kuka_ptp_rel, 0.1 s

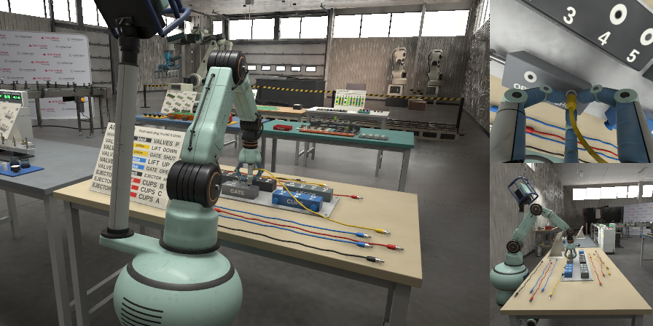R joints -6 19 103 -1 48 100, 458 49 65, 0 0 -100, -6 -100 0, 22, tips 0 -19 131, 16 9 131, -17 9 131. Torso joints 218. Base. Camera -807 -483 510, 89 39 -25, 41 -91 3

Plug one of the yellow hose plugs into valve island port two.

PTP_REL {A1 -0.07, A2 -1.00, A3 -0.48, A4 0.01, A5 1.48, A6 0.04}
GRIP(33.7)
SET_index({index_x -1.7, index_y -1.0, index_z 0.0})
